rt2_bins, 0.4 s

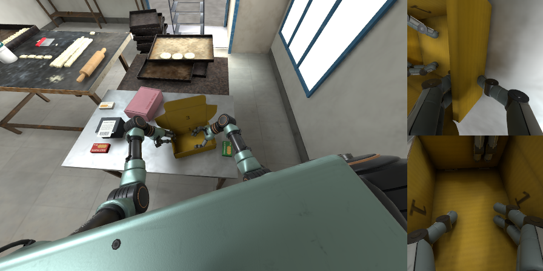R 501 -79 23, 15 69 -71, 99 -11 10, 59, tips 0 -38 146, 12 38 147, -12 38 146. L 533 55 35, -1 -53 -85, 0 85 -53, 7, tips 0 11 144, 12 -13 145, -12 -13 145. Base. Camera 115 -18 736, 49 -14 -86, -28 -96 0

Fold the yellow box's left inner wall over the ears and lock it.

0 127 128 174 129 128 126 135 128 127 128 128 128 128 128 129 128 128 128 128 128 128 128 255 128 133 130 128 125 130 128 125 129 128 128 128
